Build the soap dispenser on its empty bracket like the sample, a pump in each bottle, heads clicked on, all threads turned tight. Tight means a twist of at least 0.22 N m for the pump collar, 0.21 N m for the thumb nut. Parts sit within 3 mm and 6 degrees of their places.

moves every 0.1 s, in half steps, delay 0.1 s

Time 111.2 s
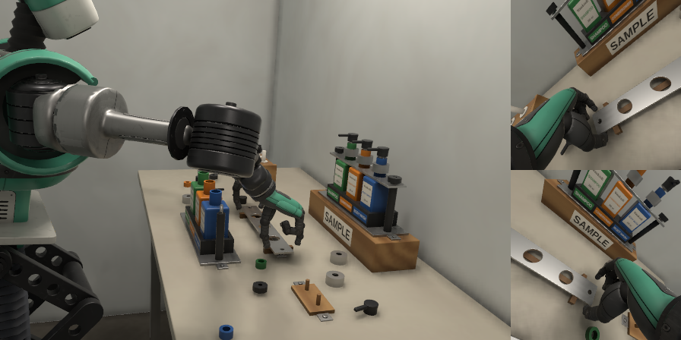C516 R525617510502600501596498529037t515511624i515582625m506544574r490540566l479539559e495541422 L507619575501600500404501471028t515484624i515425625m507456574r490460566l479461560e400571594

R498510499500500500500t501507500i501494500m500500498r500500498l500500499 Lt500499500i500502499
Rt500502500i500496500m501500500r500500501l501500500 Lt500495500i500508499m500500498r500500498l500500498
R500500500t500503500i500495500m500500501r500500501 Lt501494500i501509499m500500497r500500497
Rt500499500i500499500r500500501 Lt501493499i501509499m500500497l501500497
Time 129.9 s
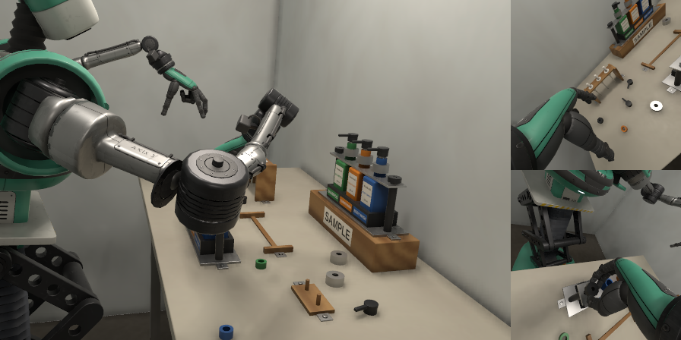C516 R491586501498600496412500547021t515529624i524567626m506564624r490542556l478542551e491557418 L453565627500600500400500492096t515512623i524394624m506393625r490460566l478461559e351542607

R501520498
hold
R498504499
hold
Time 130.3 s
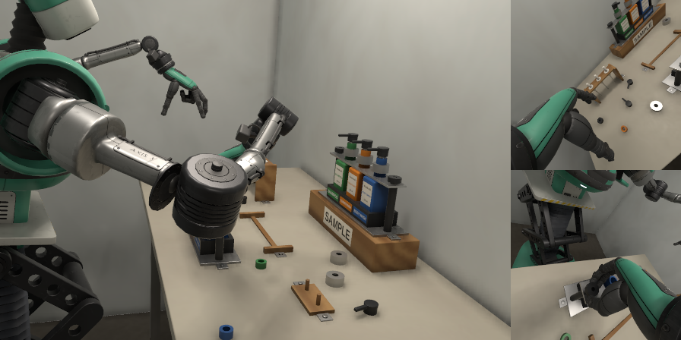C516 R491590501498600496412500547021t514529624i524566626m506564625r490543556l478542551e490559417 L453565627500600500400500492096t515512623i524394624m506393625r490460566l478461559e351542607

hold
Rt503511497i499493498 L506510506t500498501i500503501m500503500
L514526516t500492501i500508501m500509500
L526550533500502500500t500489501i500511501m500512500
L539570546t500487501i500512500m500512500
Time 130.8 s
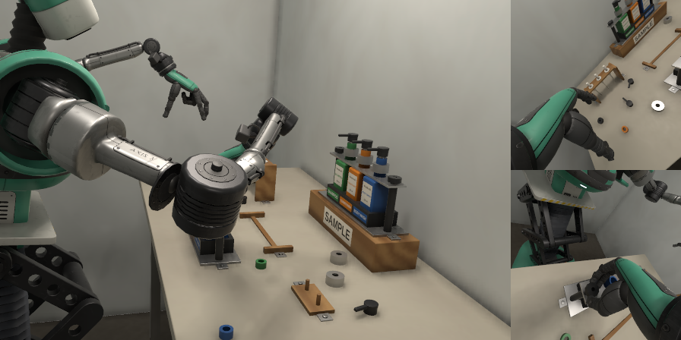C516 R491590501498600496412500548021t514529624i524566625m506564625r490543556l478542551e490559417 L454567629500600499400500492096t515510624i524398625m506397625r490460566l478461559e352543608

L547588556502504501500i500511500m500512500
L551598561t500495499i500511500m500512500
Rt504511497 L553602562501502498500t500497498i500512500m500512500
L551604561501502498500t500492499i500510500m500510500
